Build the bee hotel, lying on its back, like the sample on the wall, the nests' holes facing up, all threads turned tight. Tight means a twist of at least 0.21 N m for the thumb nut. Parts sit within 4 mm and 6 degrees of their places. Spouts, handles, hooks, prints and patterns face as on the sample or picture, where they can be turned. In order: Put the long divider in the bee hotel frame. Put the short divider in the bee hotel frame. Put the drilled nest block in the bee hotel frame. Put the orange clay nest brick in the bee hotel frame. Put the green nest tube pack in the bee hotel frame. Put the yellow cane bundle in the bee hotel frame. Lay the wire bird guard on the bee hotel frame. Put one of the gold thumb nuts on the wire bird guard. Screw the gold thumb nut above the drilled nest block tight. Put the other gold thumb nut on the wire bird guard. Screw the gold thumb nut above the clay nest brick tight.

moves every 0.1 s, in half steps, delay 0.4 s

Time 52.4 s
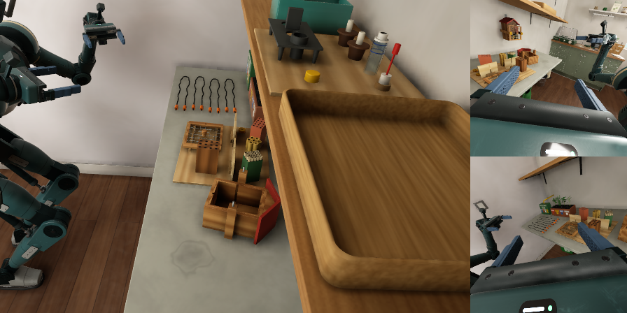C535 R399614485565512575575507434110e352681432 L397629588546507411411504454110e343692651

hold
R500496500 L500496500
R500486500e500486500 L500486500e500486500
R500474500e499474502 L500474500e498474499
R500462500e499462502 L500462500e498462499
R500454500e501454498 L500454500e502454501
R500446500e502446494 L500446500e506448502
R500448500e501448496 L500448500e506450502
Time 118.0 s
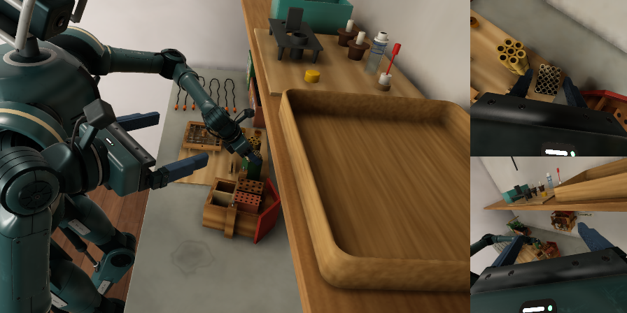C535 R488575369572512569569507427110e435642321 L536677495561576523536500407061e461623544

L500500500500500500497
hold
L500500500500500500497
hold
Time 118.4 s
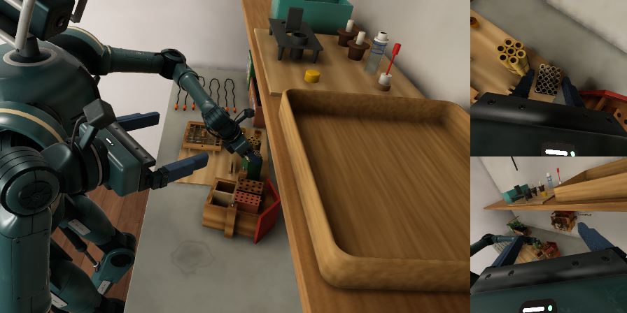C535 R488575369572512569569507428110e435642321 L536677495561576523536500407055e461623544

L500500500500500500497
hold
L500500500500500500497
hold
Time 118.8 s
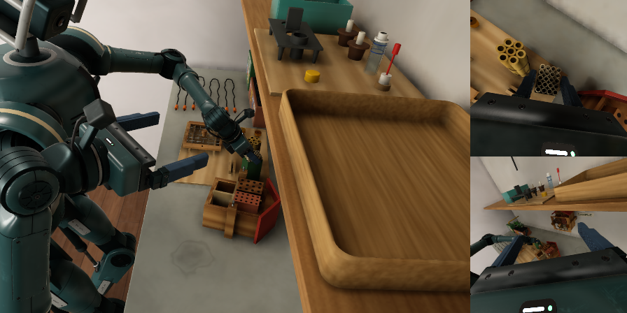C535 R488575369572512569569507428110e435642321 L536677495561576523536500407049e461623544

L500500500500500500497
hold
hold
hold
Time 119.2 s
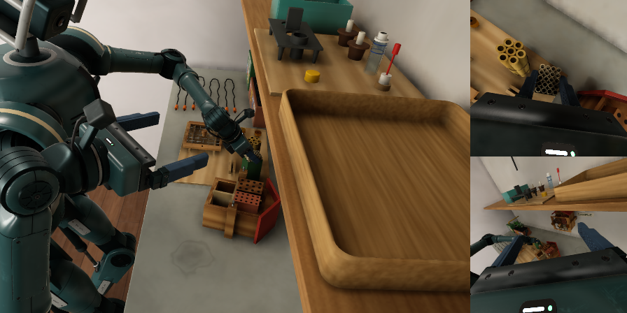C535 R488575369572512569569507428110e435642321 L536677495561576523536500407043e461623544

hold
L500482500
L500462500
L500440500
L497424500e503462507
L498416499e504456505
L498414496e504454505
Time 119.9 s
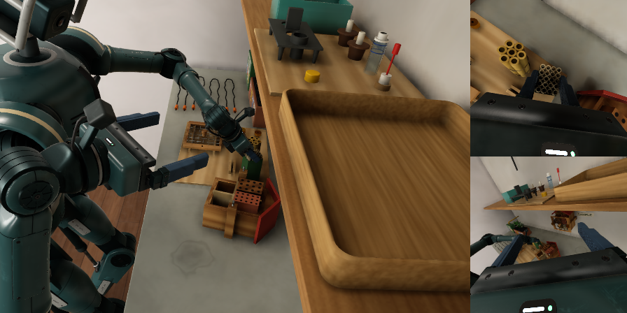C535 R488575370572512569569507428110e435642321 L536674495561576523536500407041e461622544

L491416481500506500500e504458501
L481416460500514500500e507464493
L468426434500522500500
L458446414502528501500
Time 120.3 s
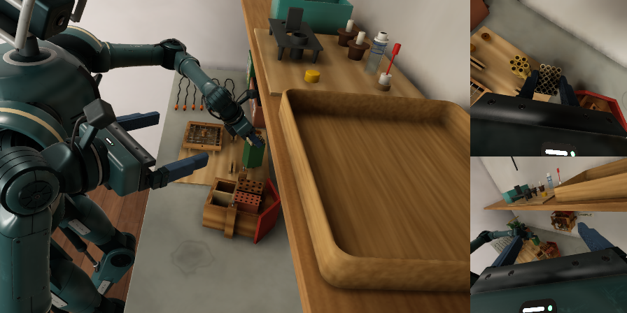C535 R487575370572512569569507428110e435642321 L536658495561576523536500407041e462615546

L454464402500532500500
L451480395500534500500
L450502397500534500500
L451522400501532498500
